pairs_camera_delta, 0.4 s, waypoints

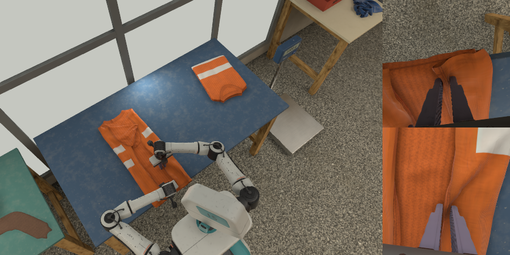R -172 232 1774, -3 49 87, 79 -52 32, 15. L -165 369 1693, -21 25 94, -79 52 -32, 15. Base. Camera 1684, 3 -49 -87

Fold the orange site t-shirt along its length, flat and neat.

R: position x=-1 y=+2 z=-1 grip=+14 | L: position x=+2 y=-1 z=+1 grip=+14
